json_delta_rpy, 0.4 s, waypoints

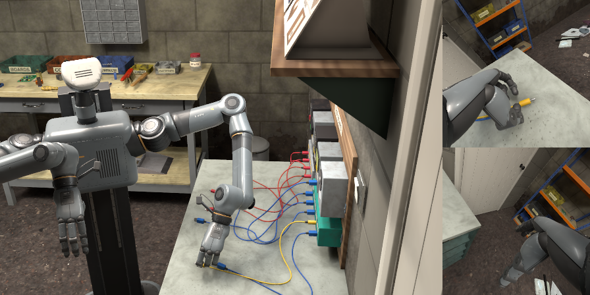R 502 -50 241, 0 0 -100, 100 0 0, 96, tips 17 -13 122, 29 106 123, 6 107 125, -18 107 121. L 452 299 24, -14 -17 -98, -88 47 4, 9, tips 17 -29 108, 26 -64 109, 6 -44 75, -13 -41 67. Base. Camera 1579 66 1002, -86 23 -45, 27 96 -3

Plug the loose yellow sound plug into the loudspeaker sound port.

{"right": {"position": {"x": 0.1, "y": 0.0, "z": 0.0}}, "left": {"position": {"x": -1.7, "y": -5.3, "z": -22.4}, "rotation": {"roll": -0.2, "pitch": -0.5, "yaw": 1.5}, "grip": 0.10, "thumb": {"thumb_x": -0.6, "thumb_y": 0.5, "thumb_z": 0.0}, "index": {"index_x": -0.1, "index_y": 0.0, "index_z": 0.4}, "middle": {"middle_x": 0.0, "middle_y": 0.0, "middle_z": 0.1}, "ring": {"ring_x": 0.0, "ring_y": 0.0, "ring_z": 0.1}}}
